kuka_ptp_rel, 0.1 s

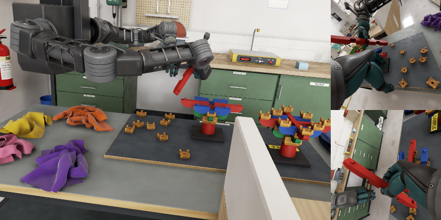R joints 81 16 -75 61 -55 67 -130, 574 103 308, -67 70 -24, 67 44 -60, 16, tips 15 30 124, 24 61 125, 6 61 125, -10 42 56. L joints 45 74 -36 127 91 -68 -7, 440 238 249, 1 0 -100, -60 80 0, 60, tips 15 -9 125, 24 -84 126, 6 -85 125, -10 -40 66. Torso joints 337. Base. Camera 783 -1106 549, -24 91 -34, 96 28 7

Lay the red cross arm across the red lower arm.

R: PTP_REL {A1 1.71, A2 -1.24, A3 -1.13, A4 -1.86, A5 -2.06, A6 0.40, A7 -0.78}
R: GRIP(0.6)
